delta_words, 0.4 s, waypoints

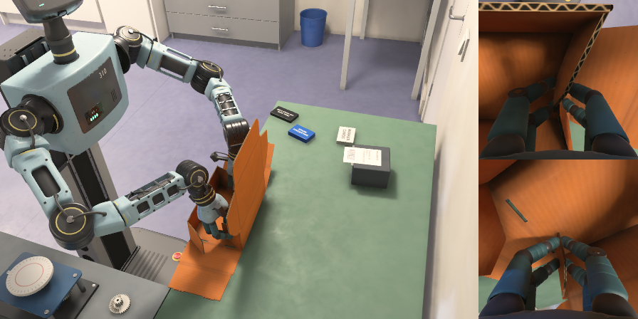R -100 935 764, 32 94 -11, 68 -15 72, 0, tips 18 -4 130, 19 10 132, -19 10 131, -19 -3 128. L -59 949 957, -1 100 0, 32 0 95, 0, tips 18 5 130, 19 -9 130, -19 -2 128, -19 13 129. Base. Camera 1770, -4 65 75, 100 7 0

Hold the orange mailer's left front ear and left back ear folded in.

R left 5 down 4 away 21 cw 2 tipleft 1t501511494i500480489m500482492r500511495 L right 2 down 9 away 21 cw 2t501489496i500516493m500508495r500489496 B500499500
